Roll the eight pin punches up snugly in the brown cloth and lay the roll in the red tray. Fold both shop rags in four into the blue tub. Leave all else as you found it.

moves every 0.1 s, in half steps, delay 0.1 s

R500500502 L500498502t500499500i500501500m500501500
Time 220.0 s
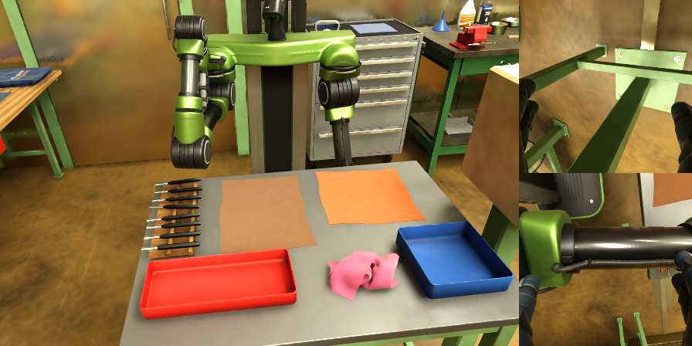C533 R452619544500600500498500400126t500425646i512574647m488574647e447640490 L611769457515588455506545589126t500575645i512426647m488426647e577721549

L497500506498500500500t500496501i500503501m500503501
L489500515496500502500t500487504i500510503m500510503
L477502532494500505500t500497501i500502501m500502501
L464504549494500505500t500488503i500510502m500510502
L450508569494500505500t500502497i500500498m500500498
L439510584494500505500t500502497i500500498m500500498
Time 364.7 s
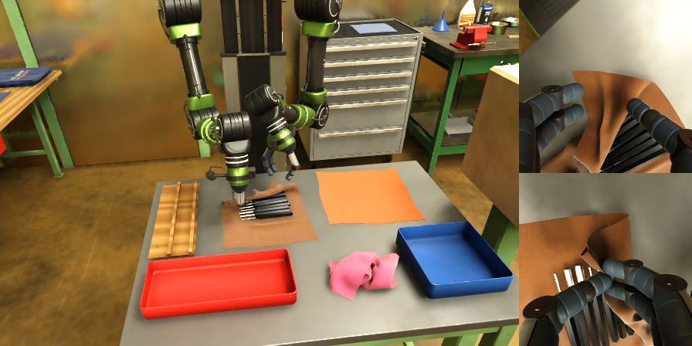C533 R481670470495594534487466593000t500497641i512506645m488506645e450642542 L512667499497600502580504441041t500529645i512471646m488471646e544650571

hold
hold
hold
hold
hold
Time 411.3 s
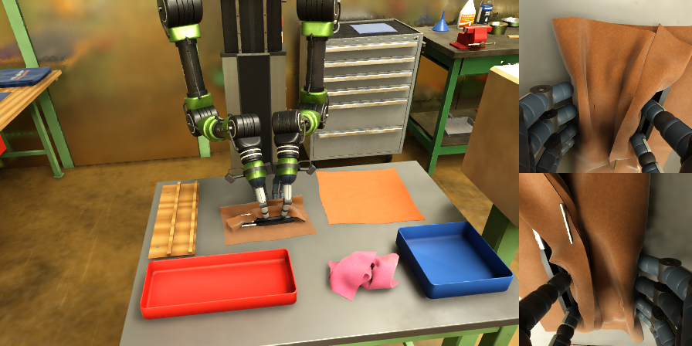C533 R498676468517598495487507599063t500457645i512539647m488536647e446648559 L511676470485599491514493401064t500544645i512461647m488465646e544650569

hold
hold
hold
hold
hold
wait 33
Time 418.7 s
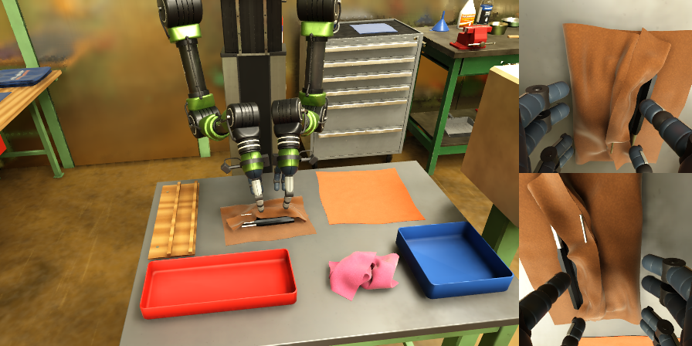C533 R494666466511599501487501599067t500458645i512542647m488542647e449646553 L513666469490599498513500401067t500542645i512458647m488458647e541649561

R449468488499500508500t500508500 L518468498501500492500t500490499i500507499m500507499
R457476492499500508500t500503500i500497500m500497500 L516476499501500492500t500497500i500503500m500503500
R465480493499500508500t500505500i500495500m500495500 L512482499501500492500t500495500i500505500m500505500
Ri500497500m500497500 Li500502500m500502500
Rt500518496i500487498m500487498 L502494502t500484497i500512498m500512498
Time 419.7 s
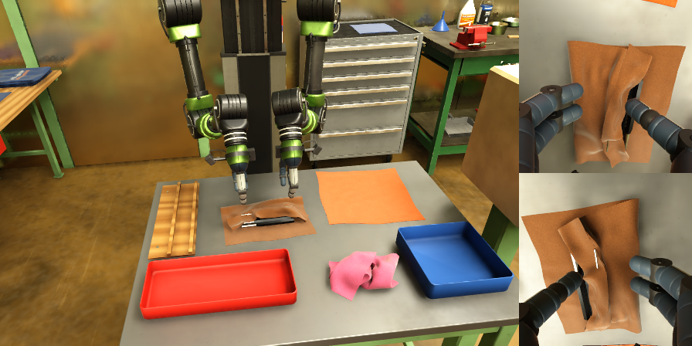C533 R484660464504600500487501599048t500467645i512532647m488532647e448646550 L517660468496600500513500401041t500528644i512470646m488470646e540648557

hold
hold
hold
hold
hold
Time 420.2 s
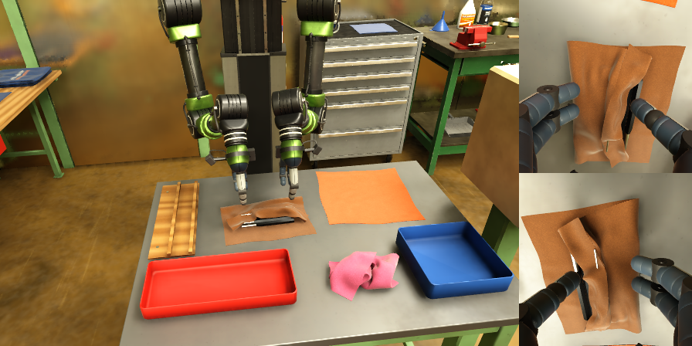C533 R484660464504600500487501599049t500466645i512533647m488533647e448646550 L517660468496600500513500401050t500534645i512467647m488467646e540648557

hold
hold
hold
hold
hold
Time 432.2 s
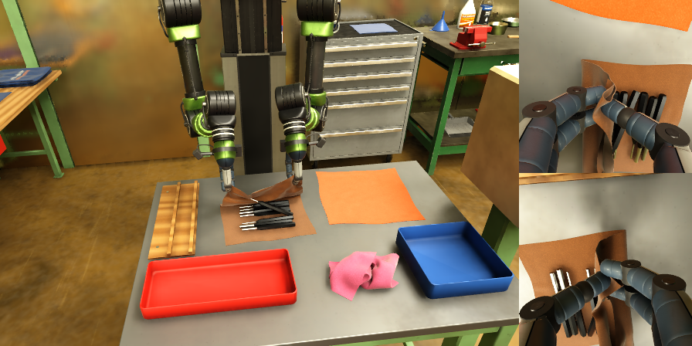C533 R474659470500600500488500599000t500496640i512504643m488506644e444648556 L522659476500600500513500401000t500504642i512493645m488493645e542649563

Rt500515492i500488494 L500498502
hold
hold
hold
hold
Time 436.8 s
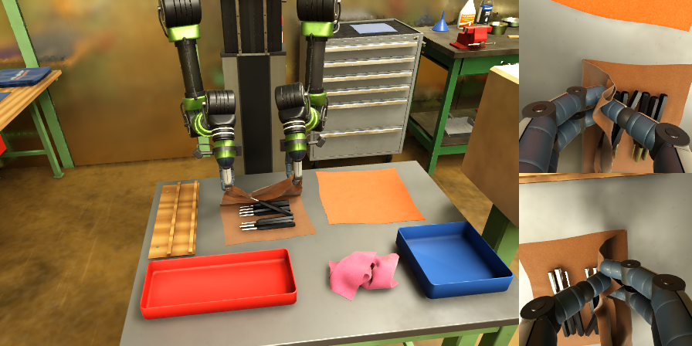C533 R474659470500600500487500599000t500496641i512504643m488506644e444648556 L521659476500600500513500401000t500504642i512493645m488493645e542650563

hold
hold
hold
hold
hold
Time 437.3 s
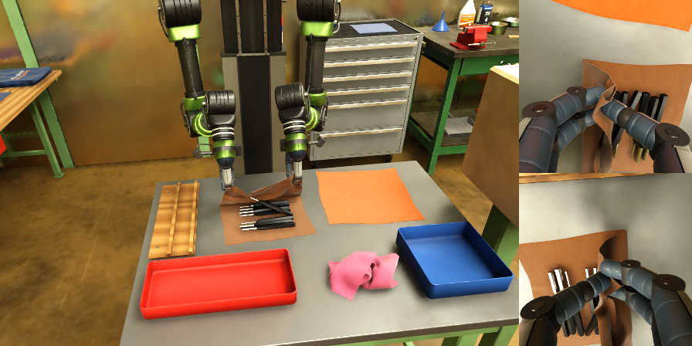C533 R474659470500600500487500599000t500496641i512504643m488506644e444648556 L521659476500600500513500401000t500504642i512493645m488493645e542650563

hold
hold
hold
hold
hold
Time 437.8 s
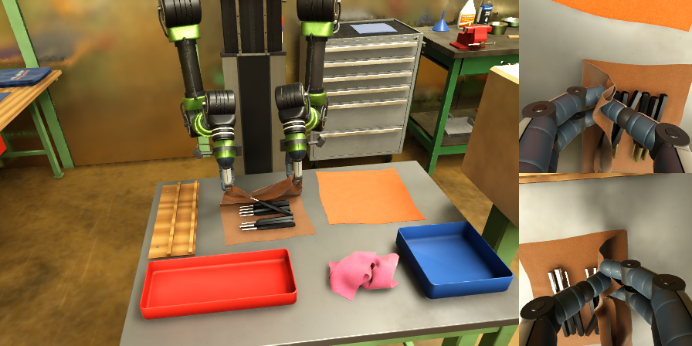C533 R474659470500600500487500599000t500496641i512504643m488506644e444648556 L521659476500600500513500401000t500504642i512493645m488493645e542650563

hold
hold
hold
hold
hold
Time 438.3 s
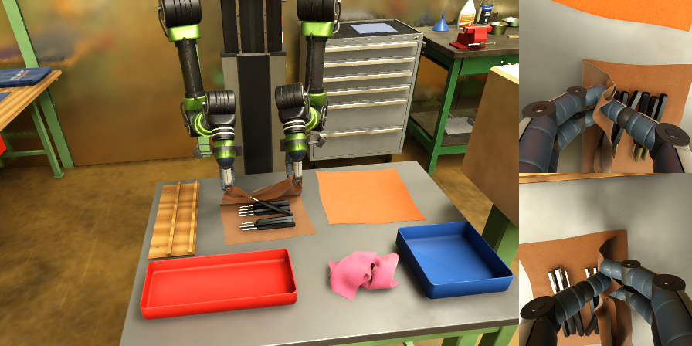C533 R474659470500600500487500599000t500496641i512504643m488506644e444648556 L521659476500600500513500401000t500504642i512493645m488493645e542650563

hold
hold
hold
hold
hold
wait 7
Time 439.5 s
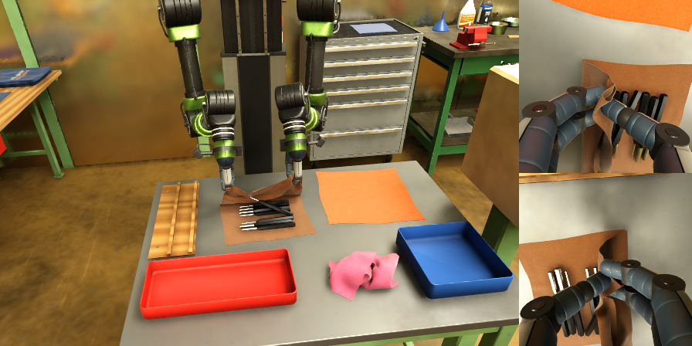C533 R474659470500600500487500599000t500496641i512504643m488506644e444648556 L521659476500600500513500401000t500504642i512493645m488493645e542650563

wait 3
R497502506 L497502506
R493504513 L493504513
R486510521 L486510521
R481514530 L481512530
R479518536 L479516536
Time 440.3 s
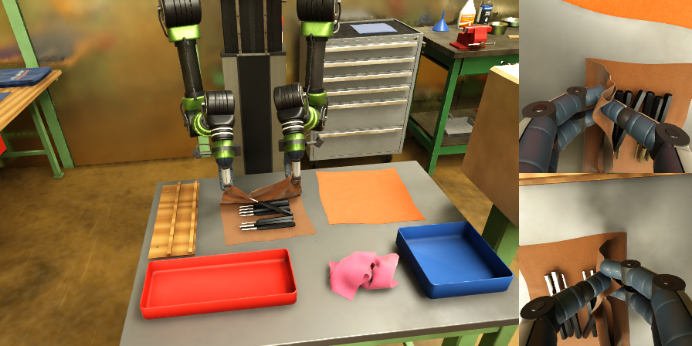C533 R473660472500600500487500599000t500496641i512504643m488506644e443648558 L520660478500600500513500401000t500504642i512493645m488493645e543650564

R479518538 L479520538
R479522540 L481524540
R482526542 L484528542
R484530544 L486530543
R486532543 L486532543
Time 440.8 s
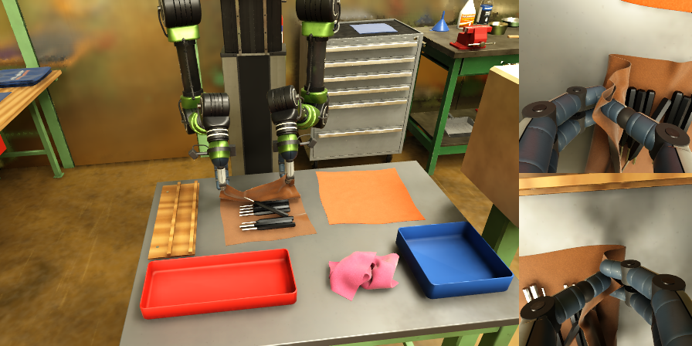C533 R469665479500600500487500599000t500496641i512504643m488506644e439650567 L516665485500600500513500401000t500504642i512493645m488493645e545650571

R489528539 L489528539
R493524531 L493522531
R496514518 L496514518
L497506510
hold
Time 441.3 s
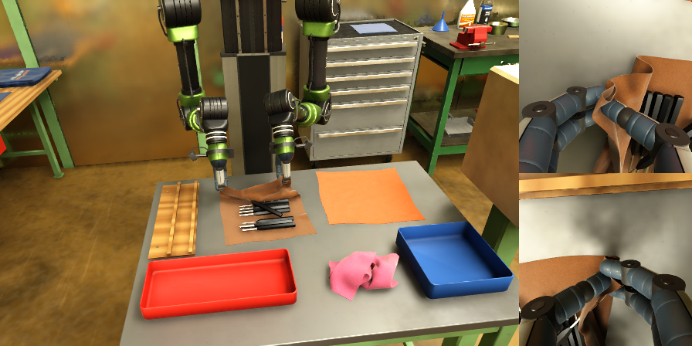C533 R467670485500600500487500599000t500496641i512504643m488506644e436650575 L515670492500600500513500401000t500504642i512493645m488493645e548650579

hold
hold
hold
hold
hold
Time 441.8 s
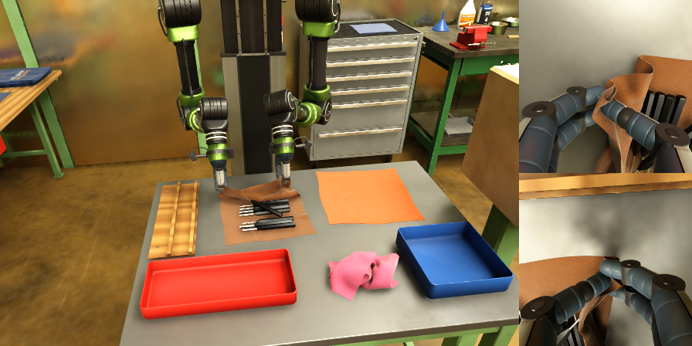C533 R467670485500600500487500599000t500496641i512504643m488506644e436650576 L514670492500600500513500401000t500504642i512493645m488493645e548650579

hold
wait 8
R501500508 L503500508
R503502516 L503502514
R504504526 L506504526
R507506534 L507506534
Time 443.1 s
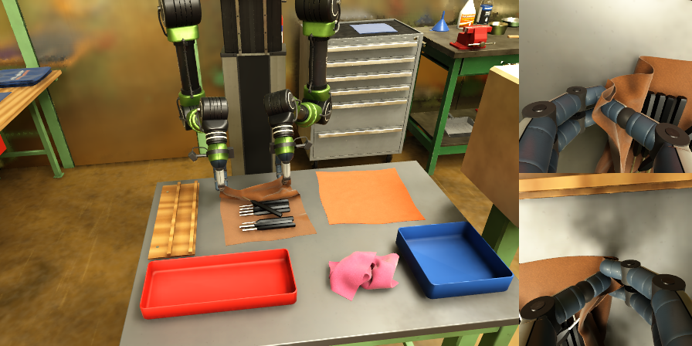C533 R467670486500600500487500599000t500496641i512504643m488506644e436650576 L515670492500600500513500401000t500504642i512493645m488493645e549650580

R507506540 L509506539
R507508540 L509508539
R507510540 L509510537
R507514538 L509516537
R507518536 L507518536m500516492
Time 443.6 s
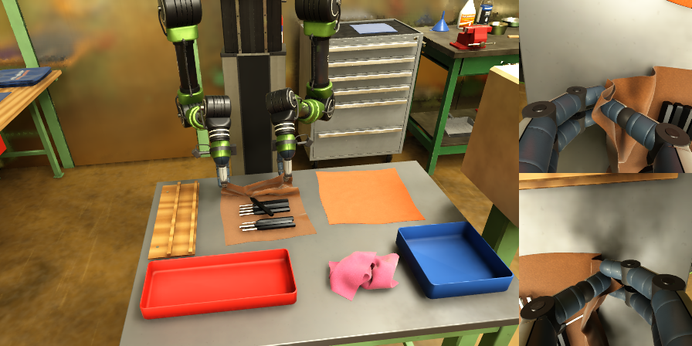C533 R468672493500600500487500599000t500496641i512504643m488506644e433650582 L516672499500600500513500401000t500504642i512493645m488493645e553649586

R505520534 L505520536
R505518530 L505518530
R504514522 L504514524
R503510514
R501504508
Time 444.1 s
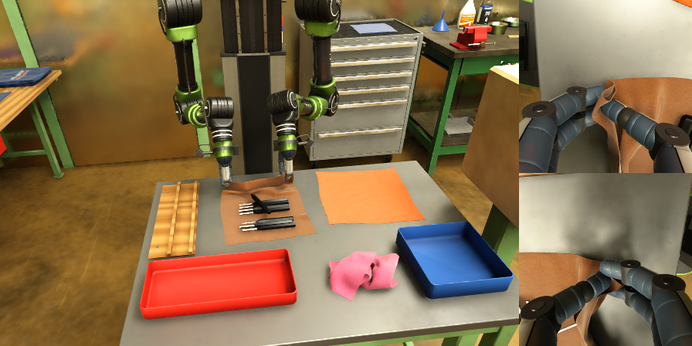C533 R469675499500600500487500599000t500496641i512504643m488506644e430649588 L517675505500600500513500401000t500504642i512493645m488493645e557648593

hold
hold
L500500502
hold
hold
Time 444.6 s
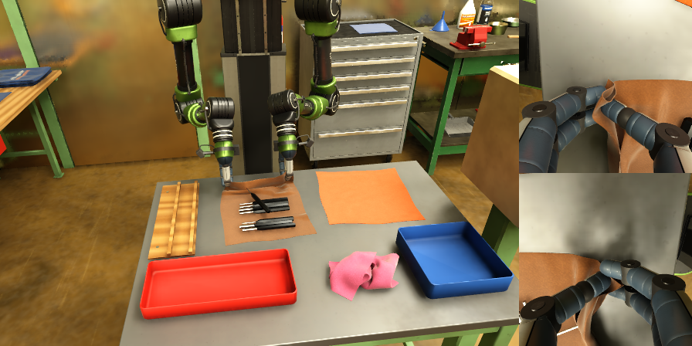C533 R470676500500600500487500599000t500496641i512504643m488506644e429649589 L518676506500600500513500401000t500504642i512493645m488493645e558648593

hold
hold
hold
hold
hold
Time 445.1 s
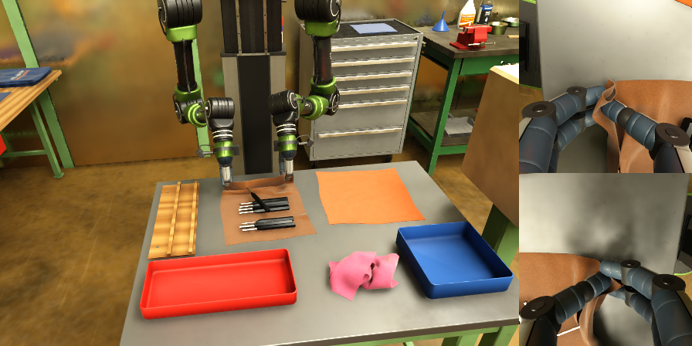C533 R470676500500600500487500599000t500496641i512504643m488506644e429649589 L518676506500600500513500401000t500504642i512493645m488493645e558648594

hold
hold
hold
hold
hold
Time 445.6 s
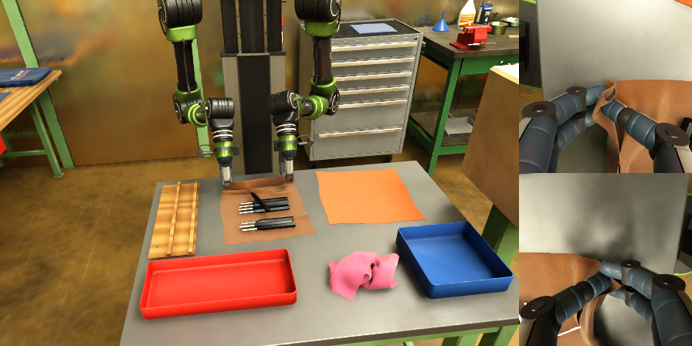C533 R470676500500600500487500599000t500496641i512504643m488506644e429649589 L518676506500600500513500401000t500504642i512493645m488493645e558648594

hold
hold
hold
hold
hold
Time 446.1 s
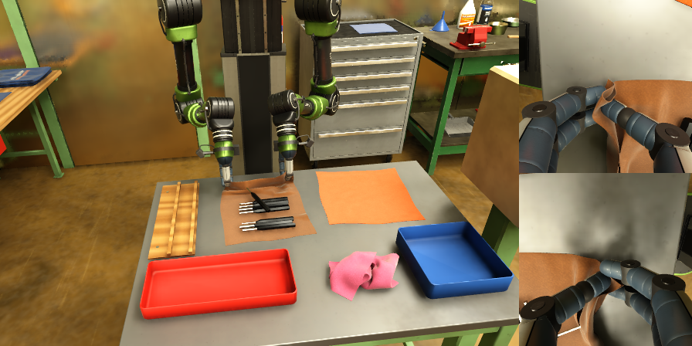C533 R470676500500600500487500599000t500496641i512504643m488506644e429649589 L518676506500600500513500401000t500504642i512493645m488493645e558648594

hold
hold
hold
hold
hold
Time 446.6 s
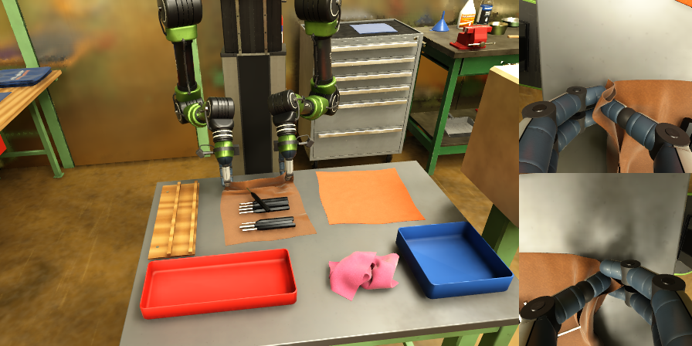C533 R470676500500600500487500599000t500496641i512504643m488506644e429649589 L518676506500600500513500401000t500504642i512493645m488493645e558648594

hold
hold
hold
hold
hold
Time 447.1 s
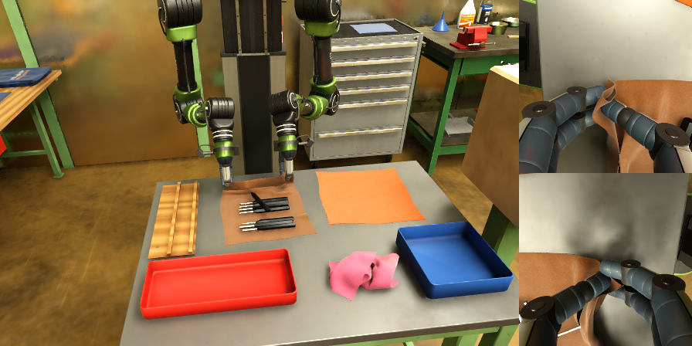C533 R470676500500600500487500599000t500496641i512504643m488506644e429649589 L518676506500600500513500401000t500504642i512493645m488493645e558648594

hold
hold
hold
hold
hold
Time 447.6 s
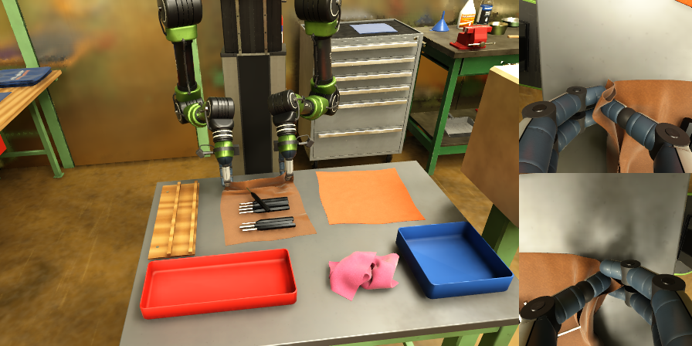C533 R470676500500600500487500599000t500496641i512504643m488506644e429649589 L518676506500600500513500401000t500504642i512493645m488493645e558648594

hold
hold
hold
hold
hold
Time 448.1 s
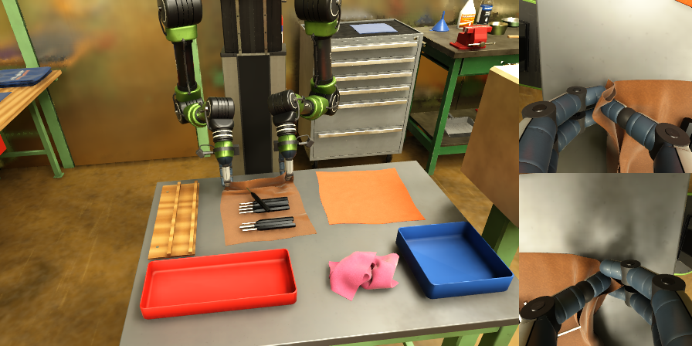C533 R470676500500600500487500599000t500496641i512504643m488506644e429649589 L518676506500600500513500401000t500504642i512493645m488493645e558648594

hold
hold
hold
hold
hold
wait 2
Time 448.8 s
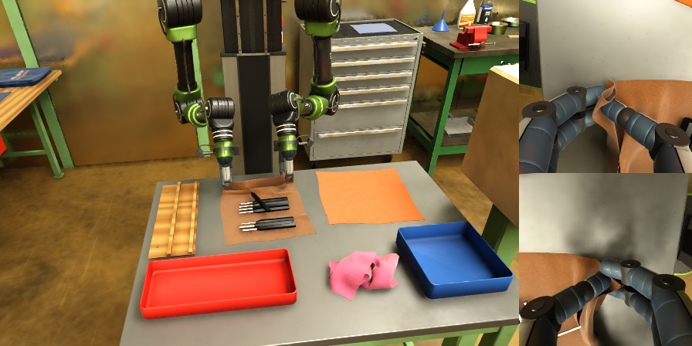C533 R470676500500600500487500599000t500496641i512504643m488506644e429649589 L518676506500600500513500401000t500504642i512493645m488493645e558648594

hold
hold
hold
hold
hold
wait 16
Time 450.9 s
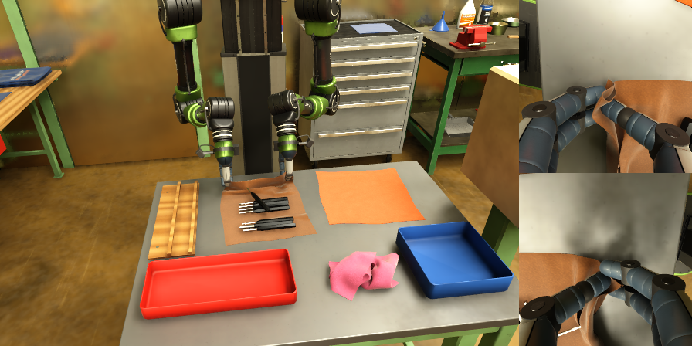C533 R470676500500600500487500599000t500496641i512504643m488506644e429649589 L518676506500600500513500401000t500504642i512493645m488493645e558648594

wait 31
R500500502 L500500502
hold
Re498490504 Le502490504
hold
R500500500e495476508 Le505476508
Re495472510 L500502502e507470509
Re493462513 Le509460509
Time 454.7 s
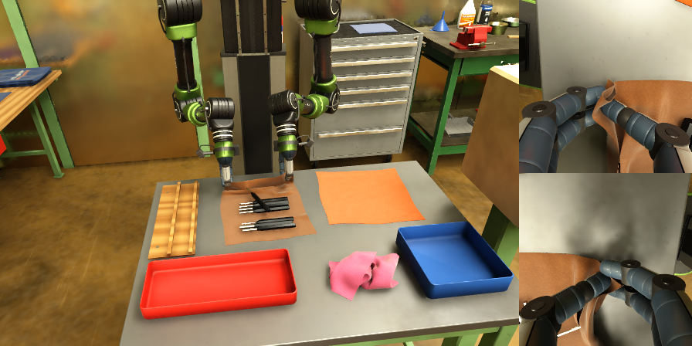C533 R470676500500600500487500599000t500496641i512504643m488506644e429648589 L518676506500600500513500401000t500504642i512493645m488493645e558646594

R500502502e493460513 L500502500498500500500e507458509
Re493456513 Le507456509
Re493452513 Le507452509
Re493448513 L498500502e507448509
Re493444513 Le507444507
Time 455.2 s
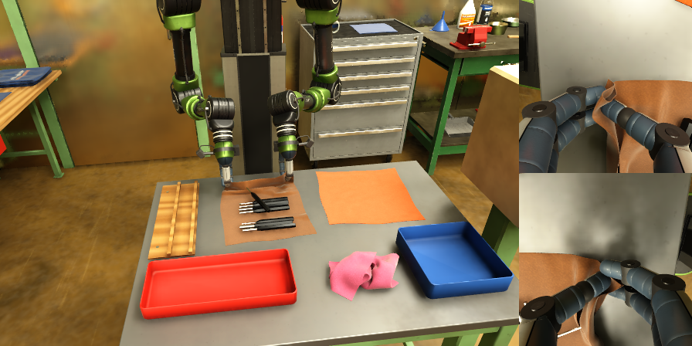C533 R470676500500600500487500599000t500496641i512504643m488506644e428640591 L518676506500600500513500401000t500504642i512493645m488493645e559638596

Re495442510 Le505442508
Re495442510 Le505442506
Re497442508 Le502442504
Re497442506 Le502442504
Re498442504 Le500442502
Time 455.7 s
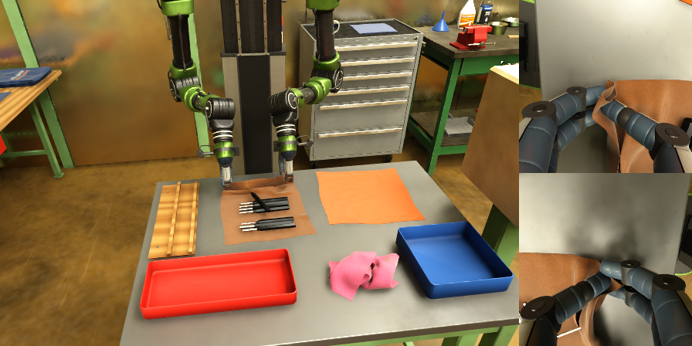C533 R470676500500600500487500599000t500496641i512504643m488506644e427629593 L517676506500600500513500401000t500504642i512493645m488493645e560626597

Re498442504 Le500442500
Re498442502 Le500442500
Re500442502 L500498502e498444498
Re500444500 Le498444496
Re502444498 Le498446496
